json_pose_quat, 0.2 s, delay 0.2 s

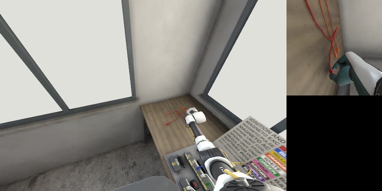R 518 -625 25, 10 -64 -76, 99 16 -1, 0, tips 15 36 124, 16 57 125, 7 44 64, -10 42 57, -22 41 52. Base. Camera 85 -41 738, 75 -19 -63, -25 -97 -1
{"arm": {"position": [0.518, -0.625, 0.025], "rotation": [0.260, 0.609, 0.714, -0.226], "gripper": 0.000, "thumb": [0.015, 0.036, 0.124], "index": [0.016, 0.057, 0.125], "middle": [0.007, 0.044, 0.064], "ring": [-0.010, 0.042, 0.057], "little": [-0.022, 0.041, 0.052]}, "base": [0.000, 0.000, 0.000]}

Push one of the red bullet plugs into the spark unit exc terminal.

{"arm": {"position": [0.510, -0.620, 0.083], "rotation": [0.193, 0.589, 0.769, -0.153], "thumb": [0.017, 0.046, 0.121], "index": [0.018, 0.046, 0.121], "middle": [0.007, 0.045, 0.063], "ring": [-0.010, 0.042, 0.056], "little": [-0.022, 0.042, 0.051]}}
